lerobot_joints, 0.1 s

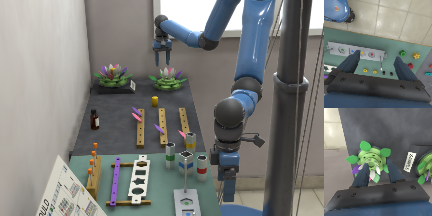R joints 47 19 85 -1 -103 30, 399 -562 979, 0 -2 -100, 98 22 -1, 49. L joints 70 28 80 0 -108 -70, 256 699 1028, 0 0 -100, 0 100 0, 94. Torso joints 831. Base. Camera 446 1746 1729, -2 -92 -40, -100 2 -1
{"right_j1.pos": 46.9, "right_j2.pos": 18.6, "right_j3.pos": 85.1, "right_j4.pos": -1.0, "right_j5.pos": -102.9, "right_j6.pos": 30.2, "right_grip.pos": 52, "left_j1.pos": 70.1, "left_j2.pos": 27.5, "left_j3.pos": 80.3, "left_j4.pos": 0.0, "left_j5.pos": -107.8, "left_j6.pos": -70.1, "left_grip.pos": 100, "t1.pos": 830.8, "forward.pos": 0.0, "left.pos": 0.0, "turn_left.pos": 0.0}

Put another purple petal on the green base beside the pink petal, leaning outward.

{"right_j1.pos": 40.0, "right_j2.pos": 14.9, "right_j3.pos": 90.2, "right_j4.pos": -0.6, "right_j5.pos": -104.9, "right_j6.pos": 26.1, "right_grip.pos": 52, "left_j1.pos": 70.1, "left_j2.pos": 27.5, "left_j3.pos": 80.3, "left_j4.pos": 0.0, "left_j5.pos": -107.8, "left_j6.pos": -70.1, "left_grip.pos": 100, "t1.pos": 830.8, "forward.pos": 0.0, "left.pos": 0.1, "turn_left.pos": 0.0}
